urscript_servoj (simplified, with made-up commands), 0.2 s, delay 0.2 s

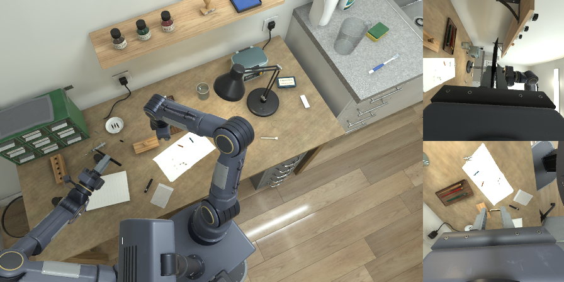R joints 4 15 14 101 -25 69 142, 428 -219 287, 1 0 -100, -85 53 -1, 31. L joints 29 43 28 115 86 50 110, 486 23 284, 34 -94 0, 0 0 100, 9. Torso joints 526. Base. Camera -89 -69 1416, 31 -22 -92, -62 -79 -2
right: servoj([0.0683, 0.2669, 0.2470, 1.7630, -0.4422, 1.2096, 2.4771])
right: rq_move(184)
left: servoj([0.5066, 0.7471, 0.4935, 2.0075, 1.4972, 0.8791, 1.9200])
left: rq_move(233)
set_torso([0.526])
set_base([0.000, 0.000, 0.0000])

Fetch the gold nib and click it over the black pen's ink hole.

right: rq_move(189)
left: rq_move(255)
set_base([0.010, 0.007, -0.0166])
